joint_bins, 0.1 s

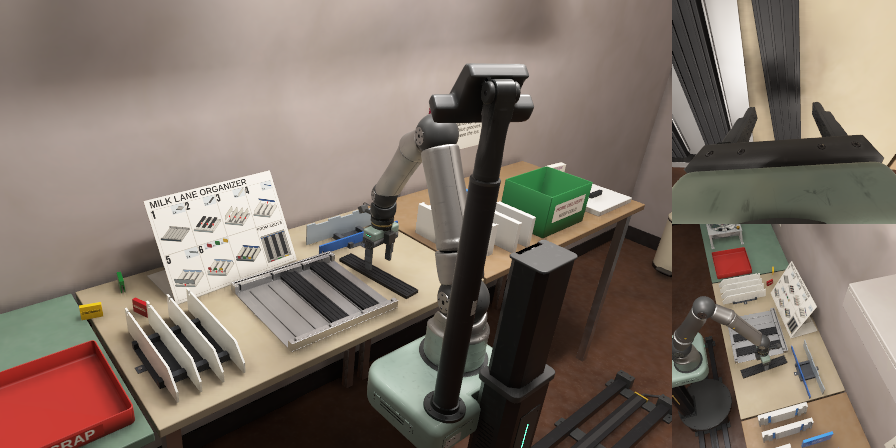R joints 15 25 -3 117 2 38 -26, 466 -136 56, 0 0 -100, 11 -99 0, 80. Torso joints 511. Base. Camera -598 903 917, 70 -56 -45, -61 -79 5

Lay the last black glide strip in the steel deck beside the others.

128 131 128 128 128 125 128 186 128 128 128 128
